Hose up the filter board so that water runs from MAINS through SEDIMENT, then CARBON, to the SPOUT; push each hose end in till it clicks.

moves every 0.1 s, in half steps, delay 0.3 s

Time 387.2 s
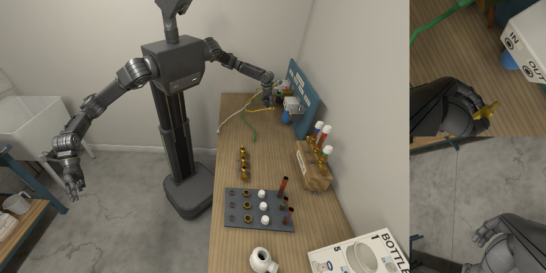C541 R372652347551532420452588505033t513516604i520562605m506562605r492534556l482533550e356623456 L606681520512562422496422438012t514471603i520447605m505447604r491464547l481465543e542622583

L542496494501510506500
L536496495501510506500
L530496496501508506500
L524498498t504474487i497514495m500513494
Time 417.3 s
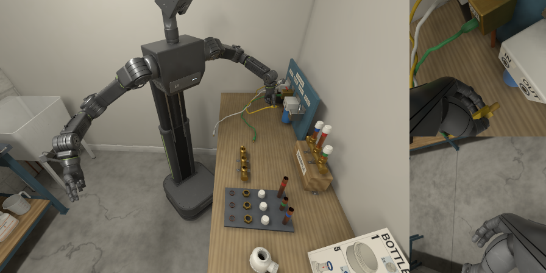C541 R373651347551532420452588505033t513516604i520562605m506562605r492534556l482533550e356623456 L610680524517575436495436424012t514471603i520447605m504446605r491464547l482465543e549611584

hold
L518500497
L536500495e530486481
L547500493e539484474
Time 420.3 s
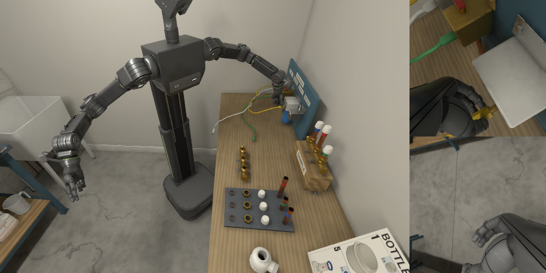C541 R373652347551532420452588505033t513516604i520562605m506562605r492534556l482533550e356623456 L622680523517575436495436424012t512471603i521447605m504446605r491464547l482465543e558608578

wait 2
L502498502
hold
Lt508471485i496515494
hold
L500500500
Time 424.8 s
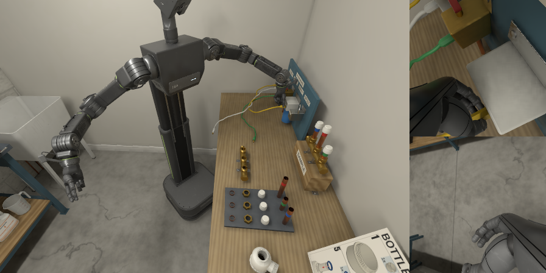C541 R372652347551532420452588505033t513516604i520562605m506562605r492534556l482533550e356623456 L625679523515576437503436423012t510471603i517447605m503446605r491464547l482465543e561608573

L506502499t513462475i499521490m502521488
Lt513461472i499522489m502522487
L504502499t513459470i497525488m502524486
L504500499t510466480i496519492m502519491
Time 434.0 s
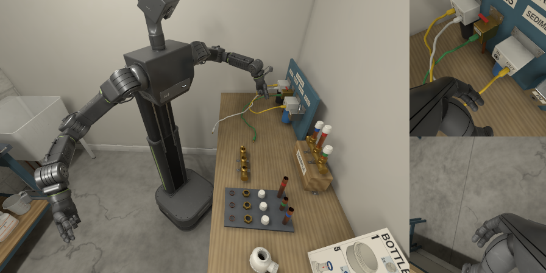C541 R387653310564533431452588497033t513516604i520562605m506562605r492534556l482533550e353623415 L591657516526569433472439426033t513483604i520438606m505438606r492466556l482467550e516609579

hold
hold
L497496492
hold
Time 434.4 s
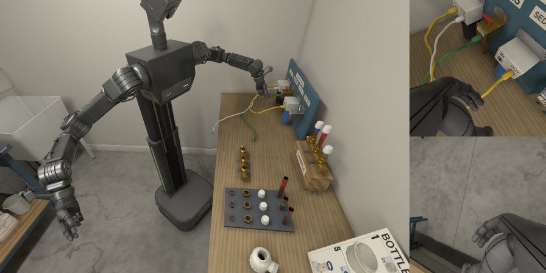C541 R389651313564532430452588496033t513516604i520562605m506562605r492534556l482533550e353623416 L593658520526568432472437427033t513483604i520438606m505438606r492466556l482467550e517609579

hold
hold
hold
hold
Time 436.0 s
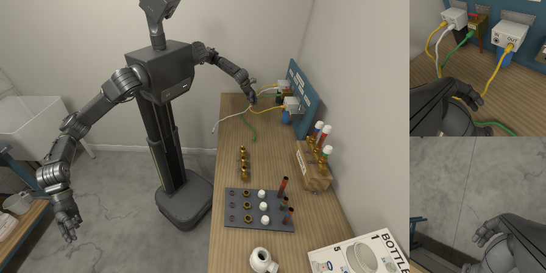C541 R388652312564532430452588496033t513516604i520562605m506562605r492534556l482533550e353623416 L568671518511586450438467429033t513483604i520438606m505438606r492466556l482467550e503613582

L391554498540550486500e422528495
L394552498540550486500e409532489
L396552497542552486500e418524490
L399552499542552486500e436514491
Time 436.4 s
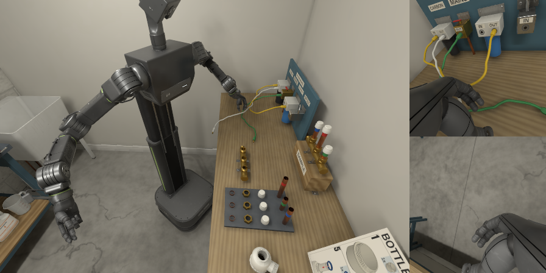C541 R389652312564532430452588496033t513516604i520562605m506562605r492534556l482533550e353623416 L550681517507595468418487444033t513483604i520438606m505438606r492466556l482467550e492616582

L401554501542552486500e454506493
L405552502540550486500
L409552501541550488500
L415550501541550488500
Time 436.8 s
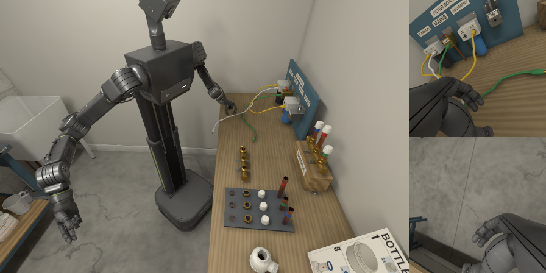C541 R388652312564532430452588496033t513516604i520562605m506562605r492534556l482533550e353623416 L533689518509599490405505469033t513483604i520438606m505438606r492466556l482467550e480620581

L419550502541552488500
L426548503540552486500
L430550504540552486500
L436548504540550486500e492520487
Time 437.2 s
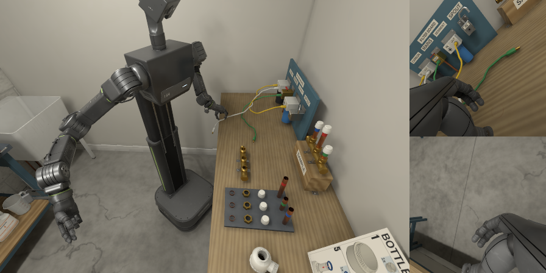C541 R388652312564532430452588496033t513516604i520562605m506562605r492534556l482533550e353623416 L518698518516598510401516499033t513483604i520438606m505438606r492466556l482467550e474621579

L444548504540550486500e496522486
L452548505541550488500
L460546506539550488500
L471540506533542491500
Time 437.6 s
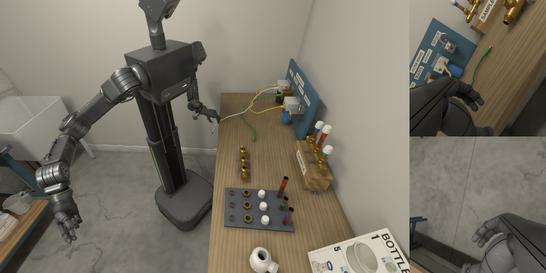C541 R388652312564532430452588496033t513516604i520562605m506562605r492534556l482533550e353623416 L507705519529592526408521532033t513483604i520438606m505438606r492466556l482467550e472625576

L481530505525532492500
L490518503516520496500
hold
hold
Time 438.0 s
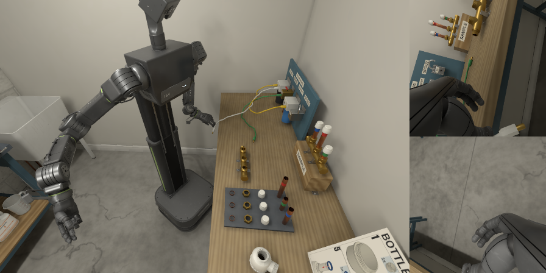C541 R388652312564532430452588496033t513516604i520562605m506562605r492534556l482533550e353623416 L501712520544583534421517559033t513483604i520438606m505438606r492466556l482467550e472628574

hold
L502500502
hold
hold
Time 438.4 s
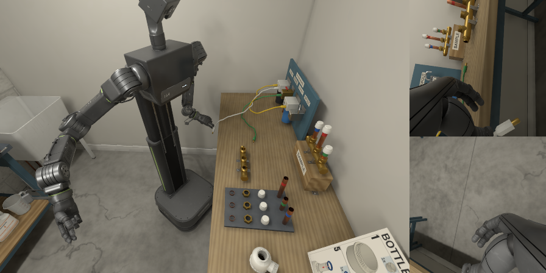C541 R388652312564532430452588496033t513516604i520562605m506562605r492534556l482533550e353623416 L500714521547581536425515565033t513483604i520438606m505438606r492466556l482467550e472628574

L504500501
hold
hold
L502502502
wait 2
L505514505504498499500i500501500
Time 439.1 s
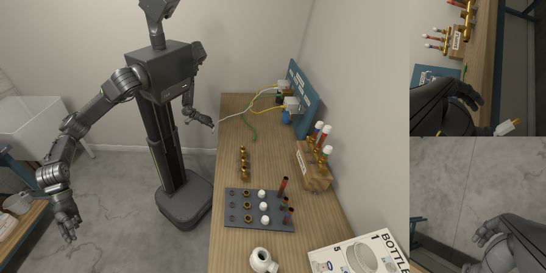C541 R388652312564532430452588496033t513516604i520562605m506562605r492534556l482533550e353623416 L500714521547581536425515565033t513483604i520438606m505438606r492466556l482467550e472628574

L510528511508498501500
L517542516512496500500
L521550521514496500500
L526554522512496500500
L528552524508498501500
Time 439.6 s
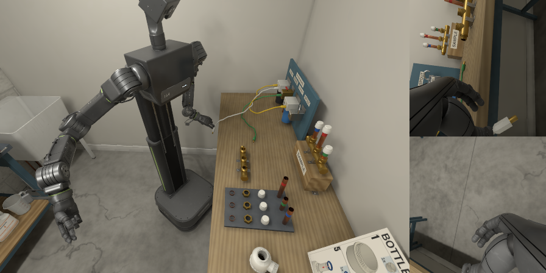C541 R388652312564532430452588496033t513516604i520562605m506562605r492534556l482533550e353623416 L501717523547579539425513564032t513483604i520439606m505438606r492466556l482467550e472630573

L525542520
L519530517502500502500
L512518510
hold
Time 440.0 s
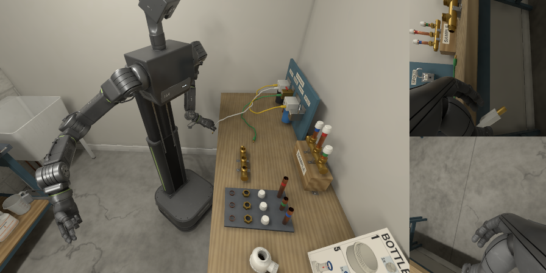C541 R388652312564532430452588496033t513516604i520562605m506562605r492534556l482533550e353623416 L505725526546577544424510564032t513483604i520439606m505438606r492466556l482467550e473634569

hold
hold
hold
hold
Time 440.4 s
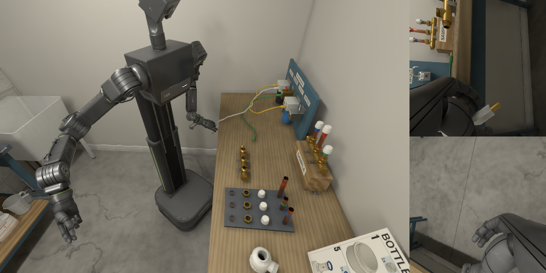C541 R388652312564532430452588496033t513516604i520562605m506562605r492534556l482533550e353623416 L507727527546577544424509564032t513483604i520439606m505438606r492466556l482467550e474635569

L502502502t500498501i500503500m500503500
Lt500496500i499504499m500503499
L504502501t501485497i499509498m500508498r500500498l501500499
Lt500496500i500505500m500504500r499500500l501500501
Lt500497501m500504501
Lt499505501i500503501m500503501r500500501
Li500505500m500505500
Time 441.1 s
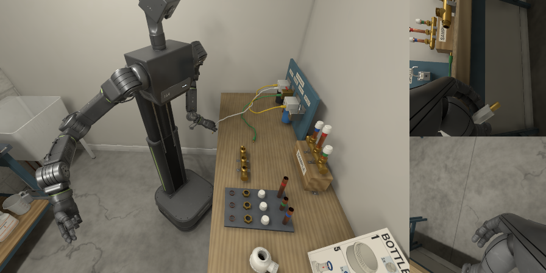C541 R388652312564532430452588496033t513516604i520562605m506562605r492534556l482533550e353623416 L507728528546577544424509564016t513474603i520446605m505445604r492466555l482467549e474635569

Li500506500m500506500
Li500506500m500505500
Li500506500m500506500
Li500506500m500500499
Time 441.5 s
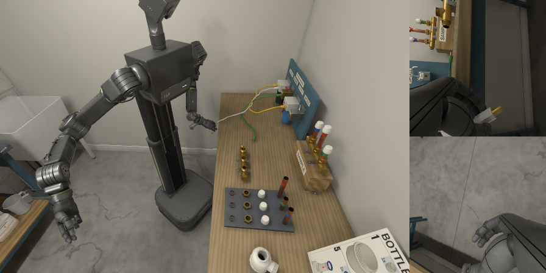C541 R388652312564532430452588496033t513516604i520562605m506562605r492534556l482533550e353623416 L507728528546577544424509564017t512479604i520450606m505449606r492466556l482467550e474635569

Lt501490498i499504498m500504498r500500499l500500499
Lt503476493i498509496m499509495r500500498l500500498
Lt504465485i496514492m499515492r500500497
Lt504465484i496516491m499516491l500500498
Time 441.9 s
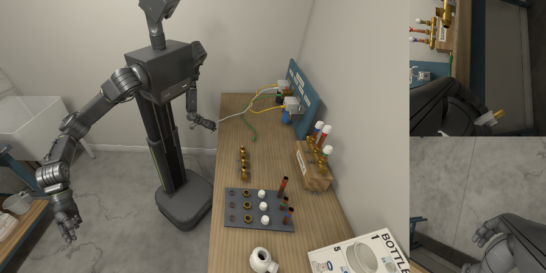C541 R388652312564532430452588496033t513516604i520562605m506562605r492534556l482533550e353623416 L507728528546577544424509564014t512480604i520455606m505452605r492466556l482467550e474635569

Li497519491m500517491r500500498l501500498
Lt504468485i499520490r500500498
Lr500500498l501500498
Li497518491m500517490r500500498l500500498
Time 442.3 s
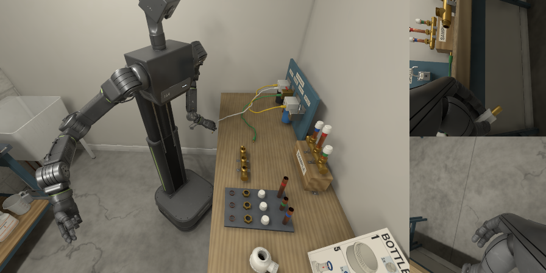C541 R388652312564532430452588496033t513516604i520562605m506562605r492534556l482533550e353623416 L507728528546577544424509564010t513475604i519454605m504453605r492466553l482467548e474635569

hold
Lt503467484r500500498l500500498
hold
Lt501482494i499509496m500509495
Lt501500500i500501500m500501500r500500501l500500501
Lt500501500i500499500m500499500
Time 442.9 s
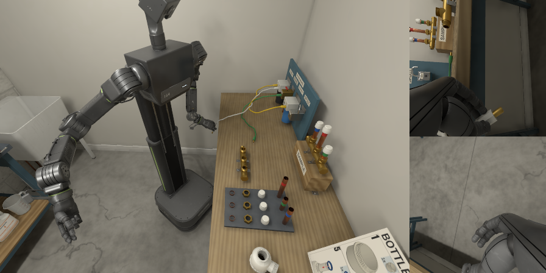C541 R388652312564532430452588496033t513516604i520562605m506562605r492534556l482533550e353623416 L507728528546577544424509564009t512476604i519455605m504453605r492467549l482467544e474635569

Lt500501500i499498500m500498500
Lt500501500i499498500
Lt500502500i500497500m500498500
Lt500506500i500489500m500490500r500500502l500500501
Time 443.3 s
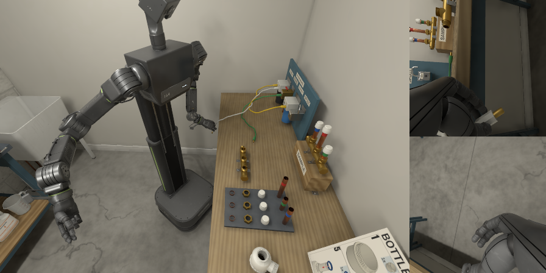C541 R388652312564532430452588496033t513516604i520562605m506562605r492534556l482533550e353623416 L507728528546577544424509564014t512479604i519453606m504451606r492467550l482467545e474635569

Lt500504500i501489500r500500503
Lt500501500m501493500l500500501
Lt500498500m501497500r500499503l500500501
L502502500500498502500i501499500r500500502l500500501
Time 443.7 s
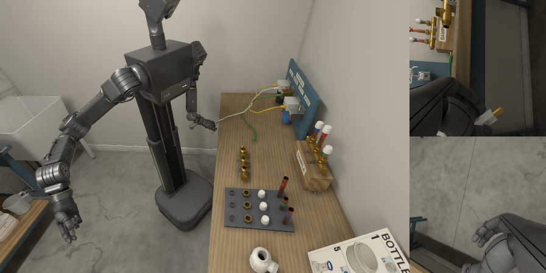C541 R388652312564532430452588496033t513516604i520562605m506562605r492534556l482533550e353623416 L507728528546577544424509564027t512483604i519444606m504444606r492467552l482467546e474635569

L502502500501494508500l500500501
L504502499501492510500r500500501l500500501
L504500499502490512500l500500503
L504500499501492510500
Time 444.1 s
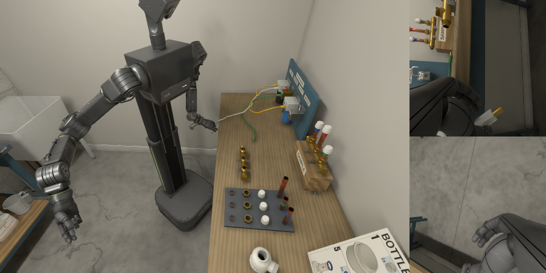C541 R388652312564532430452588496033t513516604i520562605m506562605r492534556l482533550e353623416 L507728528545577545423508563028t512481604i520441606m505441606r492467555l482467547e474635569

hold
hold
hold
hold
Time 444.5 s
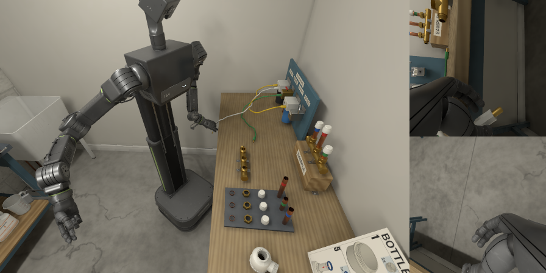C541 R388652312564532430452588496033t513516604i520562605m506562605r492534556l482533550e353623416 L507728528538579548420503560028t512481604i520441606m505441606r492466555l482467550e474635569

L501502504
L499504508
L500506510
L501506510
L503504508
hold
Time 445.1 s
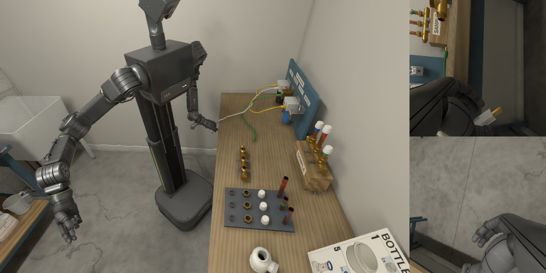C541 R388652312564532430452588496033t513516604i520562605m506562605r492534556l482533550e353623416 L507728528538579548420503559028t512481604i520441606m505441606r492466555l482467550e474635569

hold
hold
Lt500497500i500504500m500504500
Lt500495500i500506500m500506500
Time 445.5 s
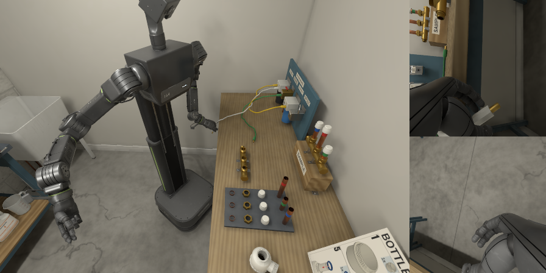C541 R388652312564532430452588496033t513516604i520562605m506562605r492534556l482533550e353623416 L507729529538579548420503559028t512481604i520441606m505441606r492466555l482467550e474635569

Li500506500
Lt500496500i500506500m500506500
Lt500496500i500506500m500506500
Lt500498500i500506500m500506500
Lt501494498i499504498m500504498
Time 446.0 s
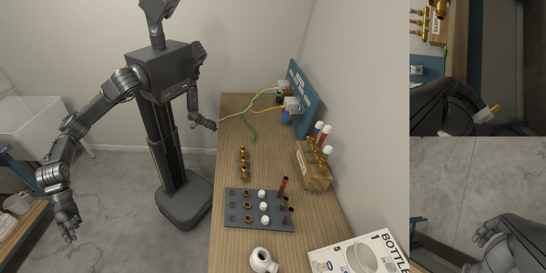C541 R388652312564532430452588496033t513516604i520562605m506562605r492534556l482533550e353623416 L507729529538579548420503559017t513476604i520447606m505447606r492466555l482467550e474635569

Lt502480493i498509496m499509495r500500498l501500498
Lt504467485i497513493m499514491
Lt505465483i497516493m499515491r500500497
Li497517493m499516491l500500498
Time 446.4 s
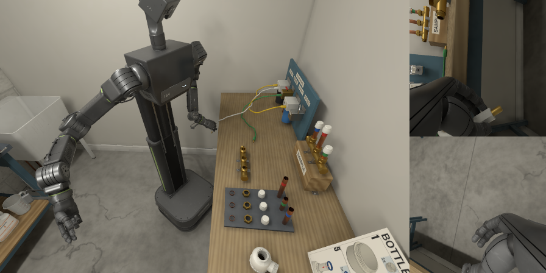C541 R388652312564532430452588496033t513516604i520562605m506562605r492534556l482533550e353623416 L507729529538579548420503559013t512476604i520450605m505450606r492466555l482467550e474635569

Lr500500498
Lr500500498l500500498
Lr499500498l500500498
hold
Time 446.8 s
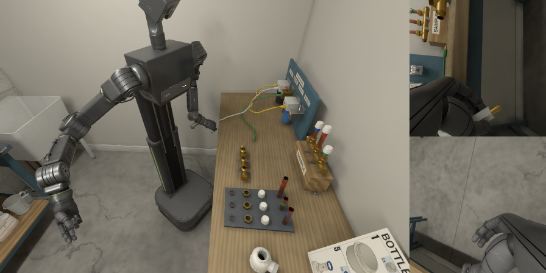C541 R388652312564532430452588496033t513516604i520562605m506562605r492534556l482533550e353623416 L507729529538579548420503559012t513474604i520450605m507450605r492466552l482467547e474635569

Lr500500498l500499498
hold
L500490500498498500500
L500472500494494501500r500499499l500499499
L502444500488484504500
L510418497479474505500
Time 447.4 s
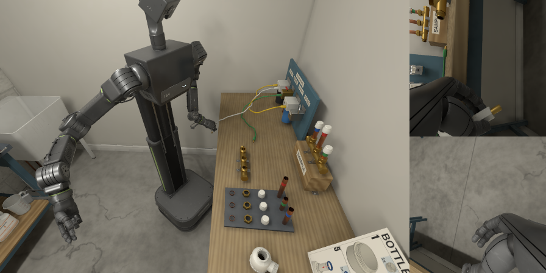C541 R388652312564532430452588496033t513516604i520562605m506562605r492534556l482533550e353623416 L507729529538580548419503559012t513474604i520450605m507450605r492467549l482466544e474634569

L525400492471464508500e510444543
L547394487467458509500r499499499l500500499e520446541
L570398481467456511500e531454534
L588406479467456511500e538466525
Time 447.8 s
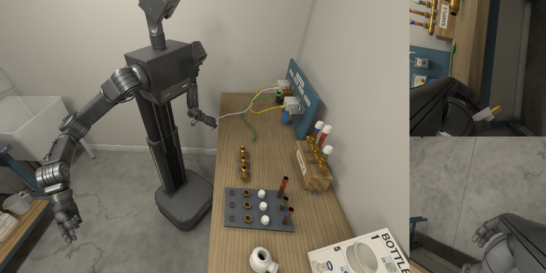C541 R388652312564532430452588496033t513516604i520562605m506562605r492534556l482533550e353623416 L507718529530585544413506549012t513474604i520450605m507450605r492466548l482465544e474628575

L597414475467456511500e543478516
L599422475467456511500e544488510
L599428473467456511500e531502501
L597434473467454511500e525512494
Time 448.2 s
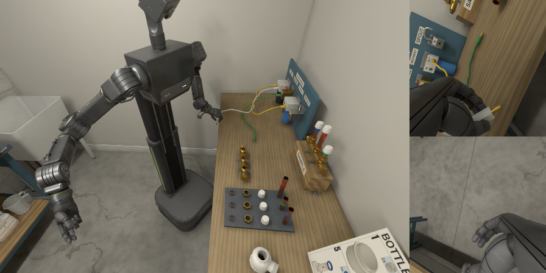C541 R388652312564532430452588496033t513516604i520562605m506562605r492534556l482533550e353623416 L519702525514593532403506524012t513474604i520450605m507450605r491465547l481465543e480621580

L595436474467454511500
L589440473470454513500
L579448474472460512500
L563460478477468509500e547516487
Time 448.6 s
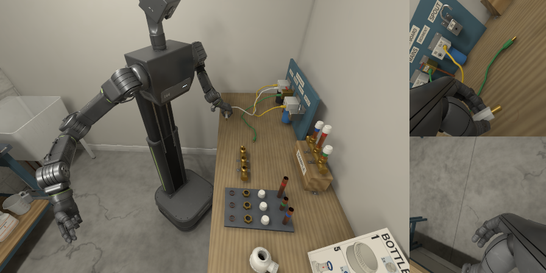C541 R388652312564532430452588496033t513516604i520562605m506562605r492534556l482533550e353623416 L534691521502599517400502498012t513474604i520450605m507450605r491465547l481465543e485622580

L550470482481476507500e625448512
L543476488487478506500e670404517
L541480490487478508500e657406507
L554478486483470511500e606442492
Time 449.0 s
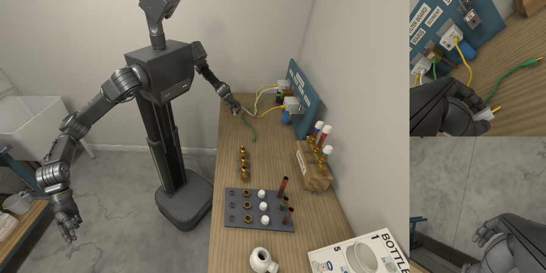C541 R388652312564532430452588496033t513516604i520562605m506562605r492534556l482533550e353623416 L545684516494600502403494478012t513474604i520450605m507450605r491465547l481465543e493624578

L568476480477462511500e570474483
L577474474473456512500e565480478
L583476473472454514500e571470475
L585480475472454514500e575460473
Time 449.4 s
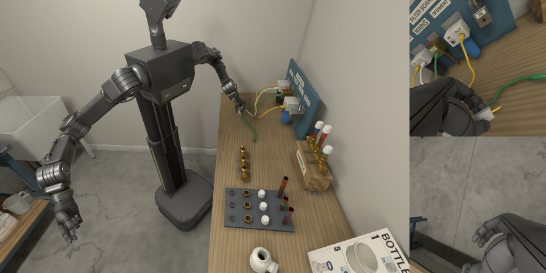C541 R389652312564532430452588496033t513516604i520562605m506562605r492534556l482533550e353623416 L553680514490599491408487464012t513474604i520450605m507450605r491465547l481465543e514612579

L588486477472454514500e576450470
L586492477473452512500e578442466
L584494479473452512500e572440465
L582494484473452512500e552468468
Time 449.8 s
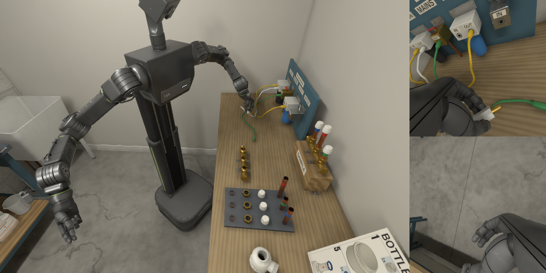C541 R388652312564532430452588496033t513516604i520562605m506562605r492534556l482533550e353623416 L567677509486595473421473445012t514474604i520450605m507450605r491465547l481465543e526607575

L583496486473452512500
L581500486473452512500
L579502484473452512500e508556473
L577506484473452512500e511552468
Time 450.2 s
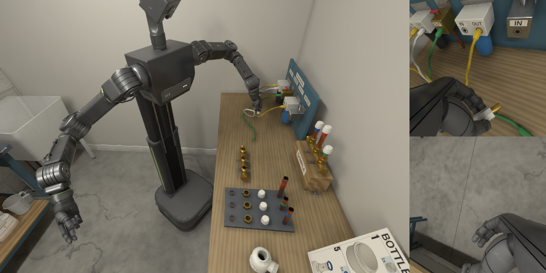C541 R389652312564532430452588496033t513516604i520562605m506562605r492534556l482533550e353623416 L580676505490589456441459431012t514474604i520450606m507450605r491465547l481465543e536601570

L577506484473452512500e517542463
L577508484473452512500e518538461
L577508486473452512500
L577510488475450510500
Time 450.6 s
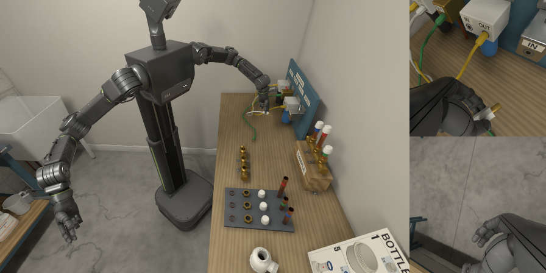C541 R389652312564532430452588496033t513516604i520562605m506562605r492534556l482533550e353623416 L594677502498581441464444425012t514474604i520450606m507450605r491465547l481465543e537609565

L577512488477454509500
L573514489483464507500t502467484i497517493r500499499e522536444
L563514491488478504500e527520447
L544510493e521506464
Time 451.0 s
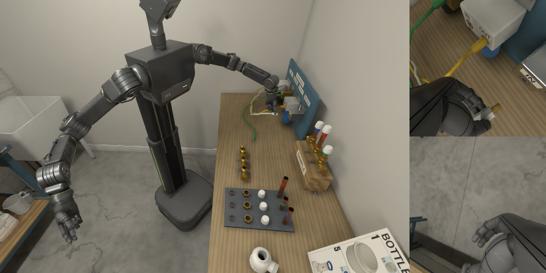C541 R389652312564532430452588496033t513516604i520562605m506562605r492534556l482533550e353623416 L607678499510572431489432428012t514474604i520450606m507450605r491465547l481465543e540617557

L522504499
Li499518492
hold
hold
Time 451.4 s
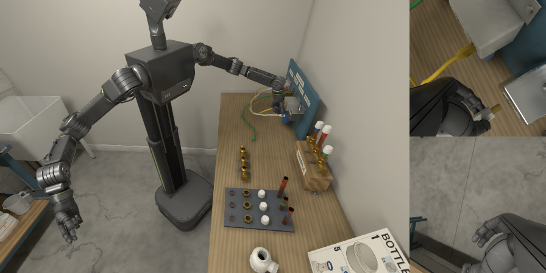C541 R389652312564532430452588496033t513516604i520562605m506562605r492534556l482533550e353623416 L616680498515568428497428431012t513474604i518450606m507450605r491464547l481465543e543620550

Li498516493
hold
Li497514494m497517491
L496498501i496512495
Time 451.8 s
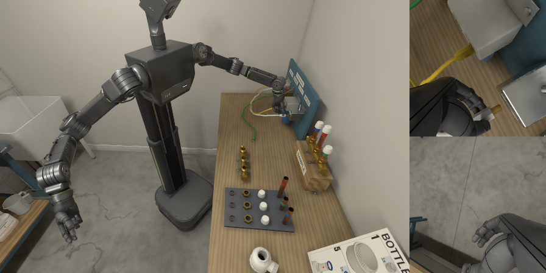C541 R389652312564532430452588496033t513516604i520562605m506562605r492534556l482533550e353623416 L616680498516568429497428431011t513474604i521450605m507450605r491464547l481465543e544619550

hold
hold
hold
Li496513494
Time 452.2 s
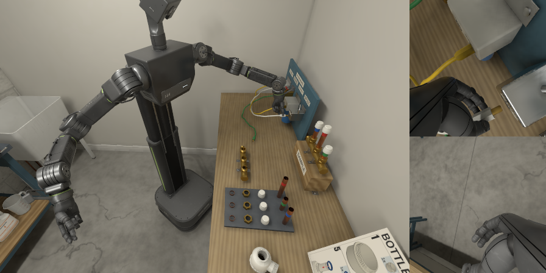C541 R389652312564532430452588496033t513516604i520562605m506562605r492534556l482533550e353623416 L616680498516568429497428431011t512474604i522451605m506449605r491464547l481465543e543619550

hold
hold
L503502504
L507504507t506467484
L507504507
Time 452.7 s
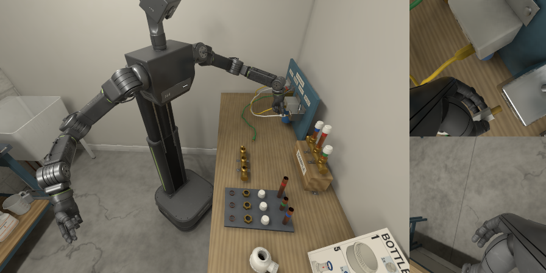C541 R389652312564532430452588496033t513516604i520562605m506562605r492534556l482533550e353623416 L615680498516568429497428431011t512474604i522451605m506449605r491464547l481465543e543619550

L505504507
L507502505
L509500503i496515494
L510498500
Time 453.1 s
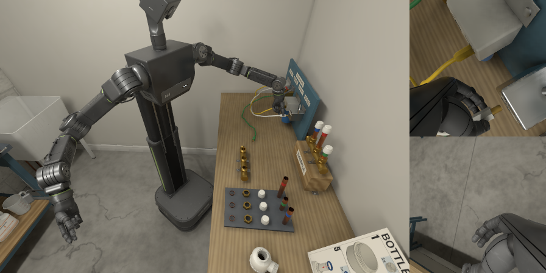C541 R389652312564532430452588496033t513516604i520562605m506562605r492534556l482533550e353623416 L617681499516568429497428431012t513474604i522450605m506449605r491464547l481465543e544620550

L512498500
hold
hold
hold
